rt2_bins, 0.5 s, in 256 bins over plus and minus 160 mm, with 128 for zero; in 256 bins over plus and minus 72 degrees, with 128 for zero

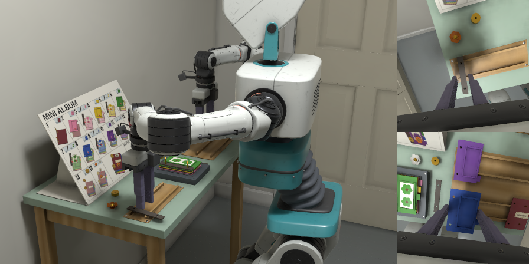R 332 -203 79, 0 -1 -100, -8 -100 1, 77. L 351 282 39, 0 0 -100, -19 -98 0, 30. Base. Camera -187 1409 728, 30 -88 -36, -95 -32 0

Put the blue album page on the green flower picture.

0 143 225 128 128 128 128 109 128 128 128 128 128 128 195 128 128 128
